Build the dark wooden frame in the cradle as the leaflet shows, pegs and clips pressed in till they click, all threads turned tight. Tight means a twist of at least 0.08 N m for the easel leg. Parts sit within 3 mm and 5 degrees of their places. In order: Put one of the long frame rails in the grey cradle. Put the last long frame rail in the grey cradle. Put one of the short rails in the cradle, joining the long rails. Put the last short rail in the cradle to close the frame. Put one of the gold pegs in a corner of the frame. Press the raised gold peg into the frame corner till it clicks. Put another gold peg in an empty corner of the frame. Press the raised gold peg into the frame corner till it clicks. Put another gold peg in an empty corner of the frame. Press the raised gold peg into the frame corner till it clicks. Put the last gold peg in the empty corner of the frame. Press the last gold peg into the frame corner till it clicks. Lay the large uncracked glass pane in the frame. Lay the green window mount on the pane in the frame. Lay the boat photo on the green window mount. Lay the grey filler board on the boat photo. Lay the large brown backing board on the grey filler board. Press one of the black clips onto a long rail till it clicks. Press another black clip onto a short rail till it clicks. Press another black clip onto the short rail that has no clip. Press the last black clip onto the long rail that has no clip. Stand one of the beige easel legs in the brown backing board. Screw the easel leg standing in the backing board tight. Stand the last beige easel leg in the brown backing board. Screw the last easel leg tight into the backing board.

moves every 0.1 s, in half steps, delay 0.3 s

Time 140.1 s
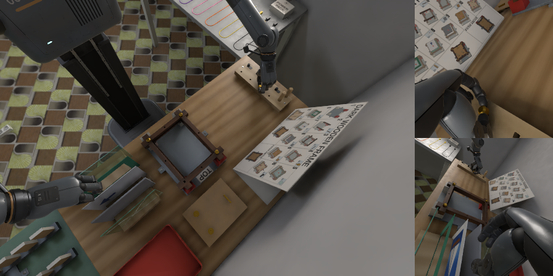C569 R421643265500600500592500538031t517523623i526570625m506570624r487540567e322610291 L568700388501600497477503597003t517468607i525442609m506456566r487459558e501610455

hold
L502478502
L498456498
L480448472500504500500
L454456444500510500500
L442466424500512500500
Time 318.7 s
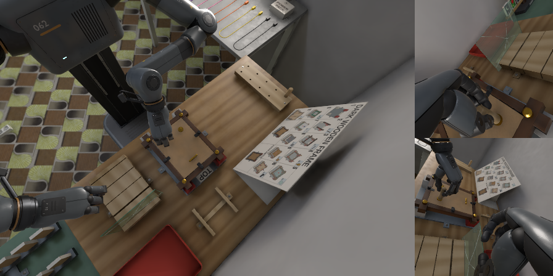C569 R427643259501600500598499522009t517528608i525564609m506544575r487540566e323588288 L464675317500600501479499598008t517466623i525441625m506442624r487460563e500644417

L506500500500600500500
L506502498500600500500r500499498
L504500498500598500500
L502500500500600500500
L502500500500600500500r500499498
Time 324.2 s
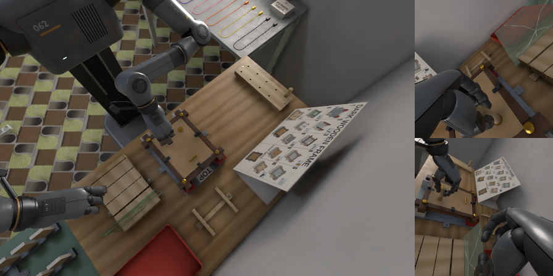C569 R427643259501600500598499522009t517528608i525564609m506544575r487540566e323588288 L464676316499600501445499584009t517467623i525441625m506442624r487460565e494650411

L504500502498604500500r500500497
L504500502498604500500
L504500500500602500500t502474489i499515494r500499497
L504500500500602500500
L504498500500604500500
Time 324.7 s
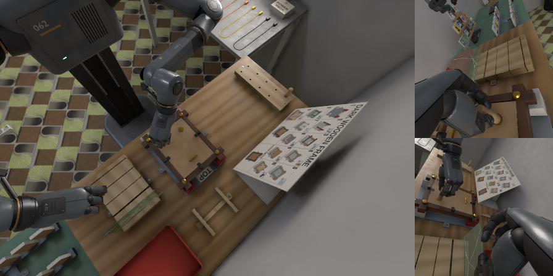C569 R427643259501600500598499522009t517528608i525564609m506544575r487540566e323588288 L464676317500600500538500592008t517466623i525441625m506443625r487460560e505635422

L502498500500606500500r500499498
L500498500500604500500
L500498500502606500500
L500498500502606500500
L500498500500604500500
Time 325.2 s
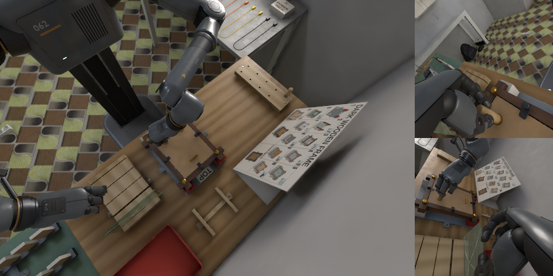C569 R427643259501600500598499522009t517528608i525564609m506544575r487540566e323588288 L464676317499600498598501521008t517466623i525441625m506443625r487458557e506627408

L500498500500604498500
L500498500500600498500
L500498500500568498500
L500498500500528498500
hold
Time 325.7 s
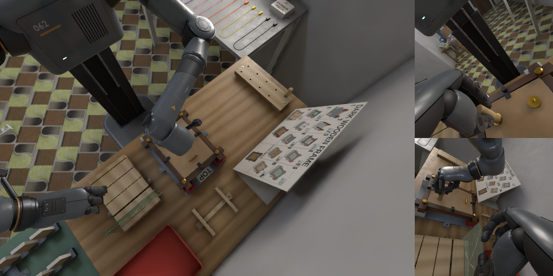C569 R427643259501600500598499522009t517528608i525564609m506544575r487540566e323588288 L465676317497600499571502430008t517466623i525441625m506443625r487458556e497624384

hold
Lt502477491i499513495m500511494r500499500
L500498500500496500500t501490497i500505498m500505498
L500498500500494498500t500501500i500499500m500499500r500501500
L500498500498482496500t500501500i500499500r500501500
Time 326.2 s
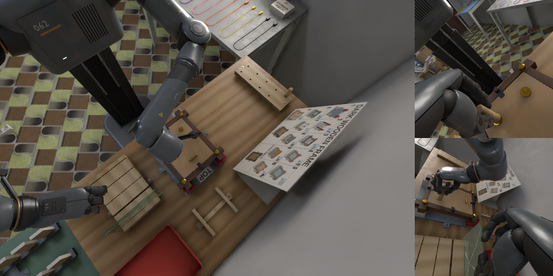C569 R427643259501600500597499522009t517528608i525564609m506544575r487540566e323588288 L465676316497600500555502416008t517466623i525441624m506443625r487458556e493623378

L498500500498468496500t500501500i500498500m500498500
L498500502500442500500t500501500i500498500m500498500
L500500502500416502500t500504500i500496500m500495500r500500501
L502500502500402500500t500504500i500495500m500494500r500501505
L500500502500398500500t500503500i500497500r500501507
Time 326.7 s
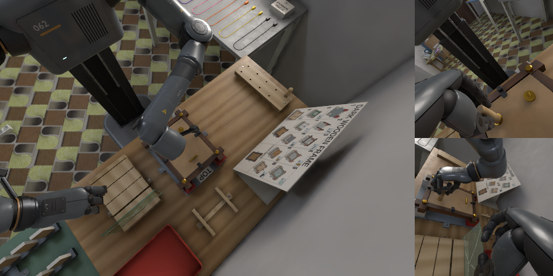C569 R427643259501600500598499522009t517528608i525564609m506544575r487540566e323588288 L464676316499600499570500428013t517469624i525439625m506440625r487458556e494624380

L500500502500396502500t500501500r500501507
L500500502498398502500t500499500r500501505
L500502500498398500500r500500503
L498500500498398500500r500500502
L498500502498400502500
